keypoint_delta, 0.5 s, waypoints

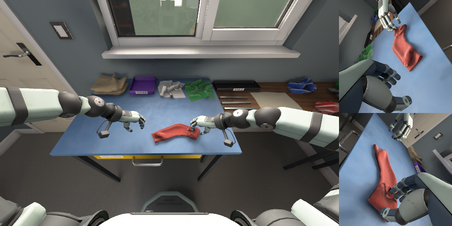R 134 469 294, -17 98 8, -87 -19 46, 30, tips 12 18 104, 18 61 105, 3 61 105, -11 62 102. L -154 440 291, 1 100 1, -91 1 -43, 36, tips 13 -15 104, 18 -64 105, 3 -63 105, -11 -64 102. Base. Head 0 49. Camera 1328, 0 75 66, 100 0 0

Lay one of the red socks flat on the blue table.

R505521498493501502487495506t500500500i500500500m500500500 L499500500496500499504500503t500501500i500500500m500500500r500500500 B500500500
